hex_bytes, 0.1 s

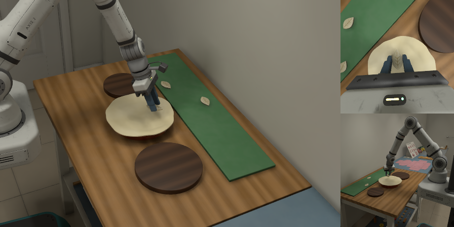R -1 1034 1350, 36 93 -10, -27 0 -96, 29. Base. Camera 1125, 3 62 78, 100 -5 0

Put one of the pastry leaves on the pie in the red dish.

7FA801810800800800BD7800800800
